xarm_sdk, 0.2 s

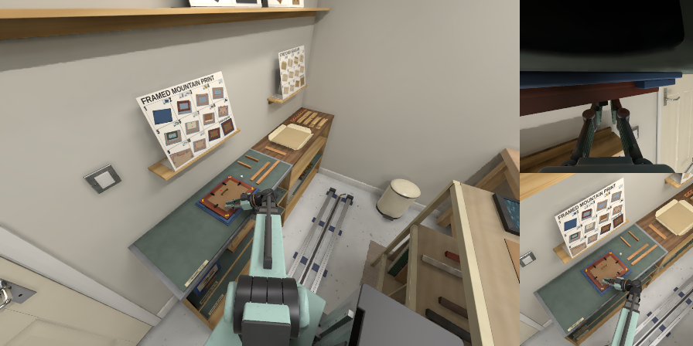R 482 -319 53, 81 47 -34, -50 87 0, 13. Base. Head -56 42. Camera 1 100 841, 41 -62 -67, -83 -55 0
arm.set_servo_cartesian([482.1, -318.9, 53.1, -180.0, 70.0, -150.1])
arm.set_gripper_position(116)
base.move(0.0, 0.0, 0.0)
head.move(-56.5, 42.1)

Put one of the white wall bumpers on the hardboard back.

arm.set_servo_cartesian([482.1, -319.1, 52.8, -179.9, 69.9, -150.0])
arm.set_gripper_position(0)
base.move(0.0, 0.1, 0.0)
